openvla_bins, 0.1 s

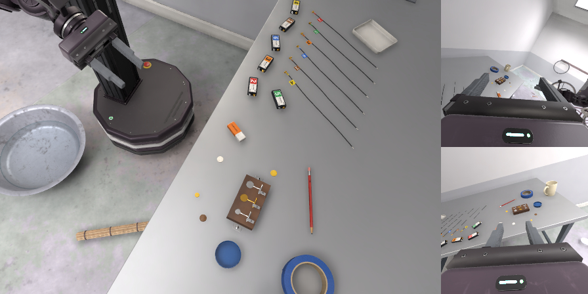R -190 -155 591, 76 63 17, -57 77 -29, 48. L 92 -546 590, 0 93 -37, -92 -15 -37, 110. Camera 709, 6 -43 -90

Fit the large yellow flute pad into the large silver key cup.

143 137 133 131 125 132 60 128 128 128 128 128 128 255
